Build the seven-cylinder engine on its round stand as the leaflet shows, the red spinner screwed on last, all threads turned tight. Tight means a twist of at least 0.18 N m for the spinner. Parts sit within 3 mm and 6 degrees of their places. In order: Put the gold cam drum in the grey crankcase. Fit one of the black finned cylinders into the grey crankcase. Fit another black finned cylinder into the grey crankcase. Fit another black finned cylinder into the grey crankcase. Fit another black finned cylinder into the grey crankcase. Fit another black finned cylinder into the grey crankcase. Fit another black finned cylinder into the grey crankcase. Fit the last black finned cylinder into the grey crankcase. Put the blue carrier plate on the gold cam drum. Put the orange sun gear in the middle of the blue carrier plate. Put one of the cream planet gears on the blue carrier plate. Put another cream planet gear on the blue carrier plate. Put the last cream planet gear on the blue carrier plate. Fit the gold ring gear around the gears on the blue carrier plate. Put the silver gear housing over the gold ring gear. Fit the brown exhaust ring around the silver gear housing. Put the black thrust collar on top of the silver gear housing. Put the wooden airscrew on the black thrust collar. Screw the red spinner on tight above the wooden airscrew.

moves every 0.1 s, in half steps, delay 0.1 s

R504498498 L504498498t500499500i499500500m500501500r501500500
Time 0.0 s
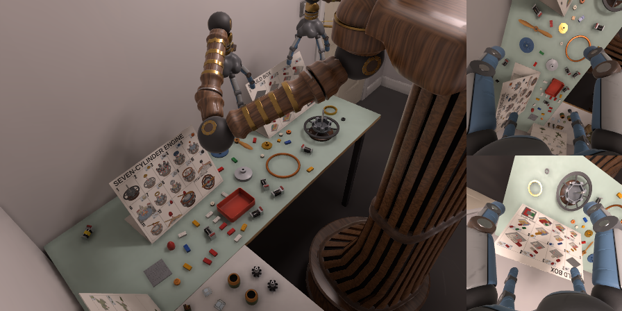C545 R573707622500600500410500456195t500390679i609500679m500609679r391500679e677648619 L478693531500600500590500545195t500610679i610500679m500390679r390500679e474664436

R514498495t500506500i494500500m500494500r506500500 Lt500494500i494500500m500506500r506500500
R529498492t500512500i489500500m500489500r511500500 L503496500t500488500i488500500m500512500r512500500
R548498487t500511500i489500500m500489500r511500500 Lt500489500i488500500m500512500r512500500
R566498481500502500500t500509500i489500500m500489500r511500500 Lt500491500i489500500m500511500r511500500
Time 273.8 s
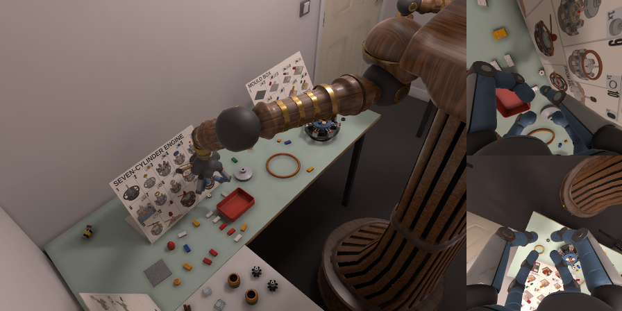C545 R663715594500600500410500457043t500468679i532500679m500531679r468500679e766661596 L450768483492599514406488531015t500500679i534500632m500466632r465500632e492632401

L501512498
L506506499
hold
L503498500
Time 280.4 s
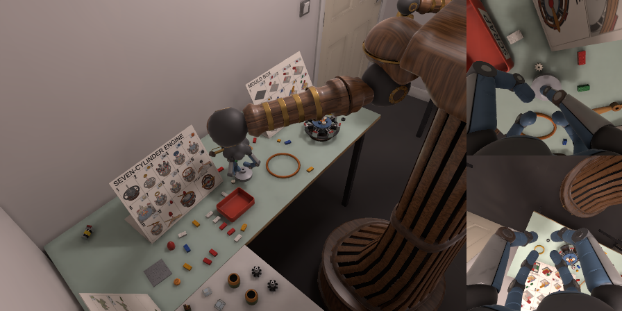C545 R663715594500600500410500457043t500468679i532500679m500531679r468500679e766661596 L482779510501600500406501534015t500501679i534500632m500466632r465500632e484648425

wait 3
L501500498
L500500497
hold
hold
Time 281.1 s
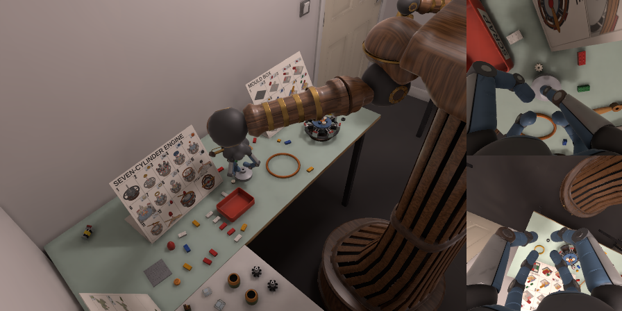C545 R663715594500600500410500457043t500468679i532500679m500531679r468500679e766661596 L482779510501600500406501534015t500501679i534500632m500466632r465500632e484649425

hold
Lt500505502i502500506m500499504r498500506
Lt500532510i520500530m500489525r480500529
Lt500571511i563500543m500460545r437500543
Lt500586502i593500528m500440541r406500527
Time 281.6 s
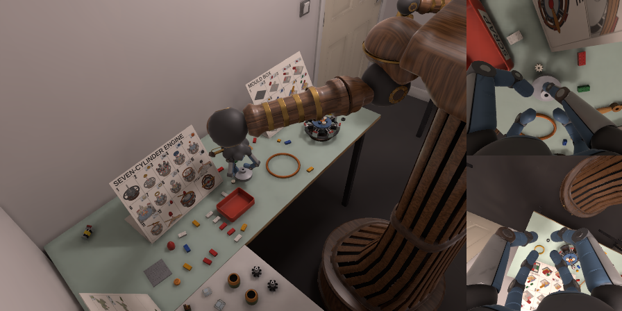C545 R663715594500600500410500457043t500468679i532500679m500531679r468500679e766661596 L482779510501600500406501534038t500518686i543500651m500461647r457500651e484649424

Lt500578490i585500502m500441522r411500498
Li551500486r446500483
Lt500520493i520500488r478500486
Lt500506497i512500491m500491498r491500493
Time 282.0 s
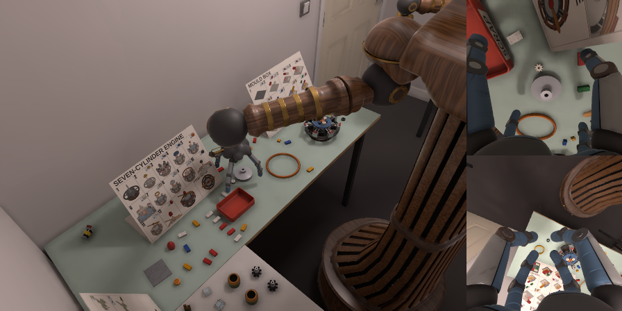C545 R663715594500600500410500457043t500468679i532500679m500531679r468500679e766661596 L482779510501600500406501534190t500607680i637500665m500398680r360500662e484649424

Lm500494499
hold
Lm500498500
Lt500493500m500505500
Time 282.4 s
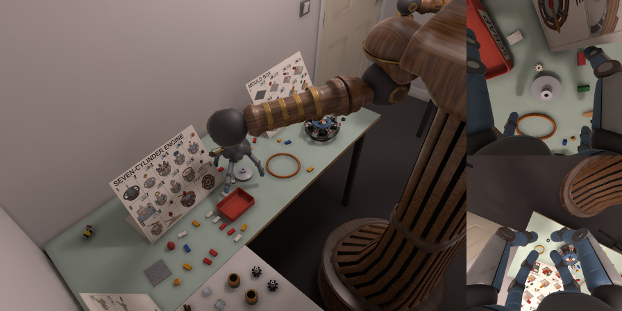C545 R663715594500600500410500457043t500468679i532500679m500531679r468500679e766661596 L482779510501600500406501534195t500610679i646500658m500391679r355500658e484649424

L500498497500502500500t500487500m500511500
L498498496500504500500t500487500m500512500
L498498496500504500500t500491500m500511500
L498498496500504500500t500494500m500512500
L497496495500506500500t500496500m500512500
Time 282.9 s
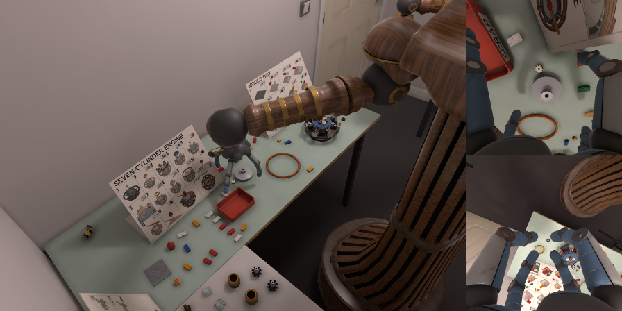C545 R663715594500600500410500457043t500468679i532500679m500531679r468500679e766661596 L481779510501600500407501536173t500596679i646500658m500403679r355500658e484648424

L498496493500508500500t500495500m500512500
L498498493500508500500t500493500m500512500e498490506
L497498495500508500500t500492500m500512500e498492506
L497496495500510503500t500492500m500512500
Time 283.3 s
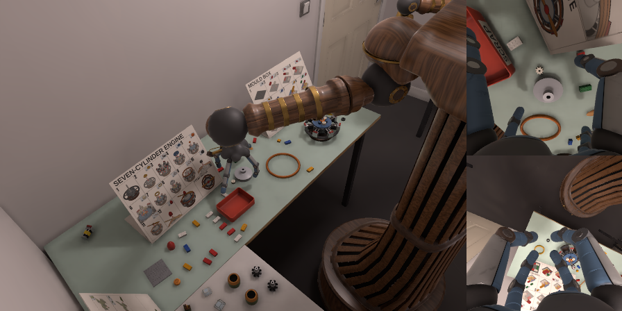C545 R663715594500600500410500457043t500468679i532500679m500531679r468500679e766661596 L481779508501600500409501541152t500589679i646500658m500418679r355500658e484647424

L497496495500510503500t500492500m500512500
L495496493500510500500t500492500m500512500
L495496493500512500500t500492500m500512500
L496498492500514500500t500492500m500512500
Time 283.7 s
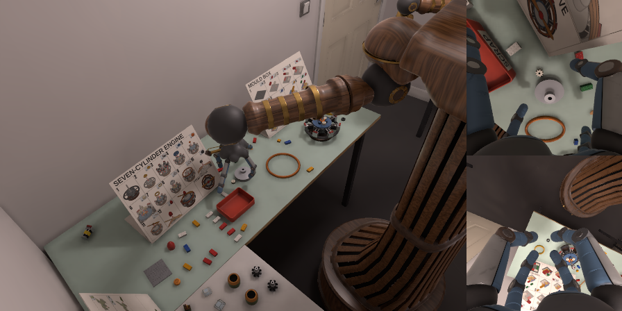C545 R663715594500600500410500457043t500468679i532500679m500531679r468500679e766661596 L479778508500600500412500548127t500579679i646500658m500432679r355500658e484646424

L498498493500514500500t500492500m500512500
L495498493500514500500t500489500m500512500
L495496493500512500500t500488500m500512499
L495498493500512500500t500488500m500512495
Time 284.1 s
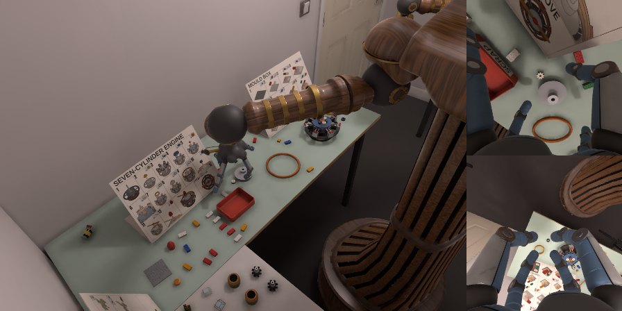C545 R663715594500600500410500457043t500468679i532500679m500531679r468500679e766661596 L478778506500600500418500558103t500568679i646500658m500446679r355500658e484645423

L498498493500512500500t500488500m500512490
L498498493502510501500t500488500m500511489
L497498495502508501500t500488498m500512488
L495498493500508500500t500488493m500511493
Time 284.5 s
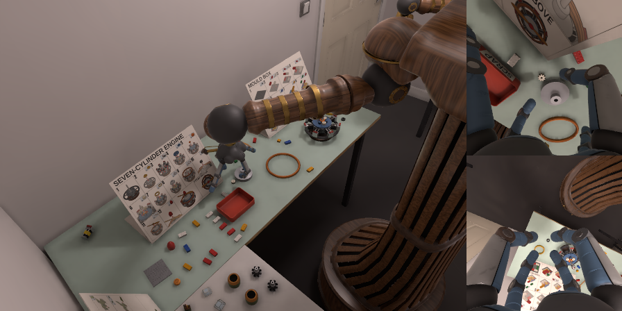C545 R663715594500600500410500457043t500468679i532500679m500531679r468500679e766661596 L477778505500600500424500565069t500551679i646500658m500463668r355500658e485644422

L495498493500508500500t500488489m500511496
L497498495499506502500t500490489m500507499
L499500494499504502500t500488490m500506499
L498500496500504500500t500490494m500504500
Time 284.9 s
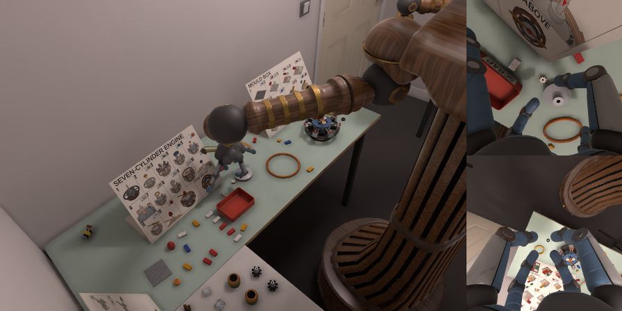C545 R663715594500600500410500457043t500468679i532500679m500531679r468500679e766661596 L475778504500600500427500569045t500538669i646500658m500473663r355500658e485644422

L500500497500504500500t500492497
L501502498t500495499
L501506498t500496500
L501506498t500496500
